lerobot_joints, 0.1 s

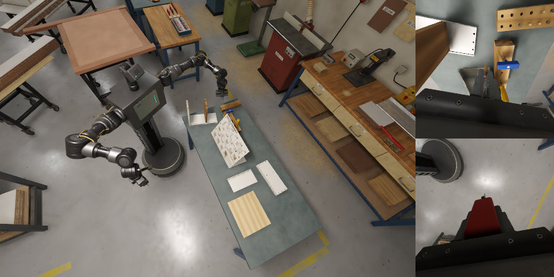R joints 144 40 -144 96 -74 38 -130, 505 -422 496, -1 1 -100, 99 -15 -1, 42. L joints 97 83 -110 90 -63 8 50, 436 602 240, 21 -16 -96, 74 67 5, 6. Torso joints 865. Base. Camera 965 -432 1575, -26 40 -88, 80 59 4
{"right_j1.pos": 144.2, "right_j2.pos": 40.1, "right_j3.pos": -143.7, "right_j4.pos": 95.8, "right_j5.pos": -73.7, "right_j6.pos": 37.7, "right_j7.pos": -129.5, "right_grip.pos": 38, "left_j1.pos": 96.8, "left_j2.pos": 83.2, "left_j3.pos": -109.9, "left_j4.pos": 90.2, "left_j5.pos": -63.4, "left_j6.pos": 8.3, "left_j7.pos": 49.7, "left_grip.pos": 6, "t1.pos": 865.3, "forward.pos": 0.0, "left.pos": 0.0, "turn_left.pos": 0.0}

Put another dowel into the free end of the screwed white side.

{"right_j1.pos": 144.3, "right_j2.pos": 39.9, "right_j3.pos": -143.7, "right_j4.pos": 95.7, "right_j5.pos": -73.8, "right_j6.pos": 37.8, "right_j7.pos": -129.5, "right_grip.pos": 29, "left_j1.pos": 90.2, "left_j2.pos": 79.2, "left_j3.pos": -112.3, "left_j4.pos": 91.4, "left_j5.pos": -54.1, "left_j6.pos": 10.9, "left_j7.pos": 50.6, "left_grip.pos": 0, "t1.pos": 864.8, "forward.pos": 0.3, "left.pos": 0.0, "turn_left.pos": 0.0}
